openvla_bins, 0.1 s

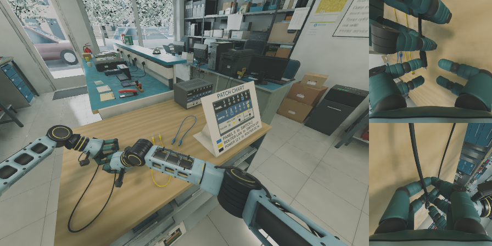R -302 184 532, -73 41 55, -69 -43 -59, 0, tips 19 -4 128, 19 5 130, -19 -1 126, -19 -7 131. L -309 150 586, 68 46 57, -69 66 30, 23, tips 19 20 109, 19 -19 109, -19 -19 109, -19 19 109. Base. Camera 1357, 0 -80 -60

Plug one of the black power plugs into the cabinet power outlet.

128 128 128 128 128 128 0 128 128 128 128 128 128 128 128 128 128 128 128 128 128 128 128 128 128 52 128 128 128 128 128 128 128 128 128 128 129 128 128 128 128
